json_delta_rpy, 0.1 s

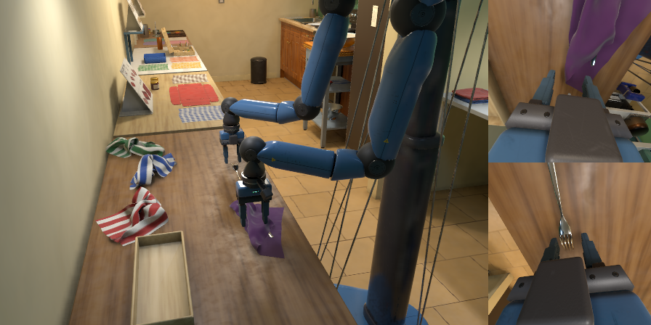R 387 -453 839, 0 8 -100, 100 0 0, 45. L 421 76 882, 0 0 -100, -100 1 0, 55. Base. Camera 647 1065 1540, -18 -89 -42, -98 21 -2

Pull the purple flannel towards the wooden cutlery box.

{"right": {"position": {"x": 0.8, "y": 0.9, "z": 6.9}, "rotation": {"roll": -0.5, "pitch": -0.3, "yaw": 0.0}}}
